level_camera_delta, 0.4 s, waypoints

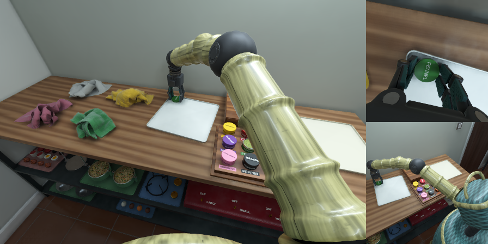R -40 534 839, 1 100 0, 93 -1 -36, 55. Base. Head 1 41. Camera 1381, 0 66 75, 100 0 0

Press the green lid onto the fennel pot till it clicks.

R541463449500498501490 B500500500
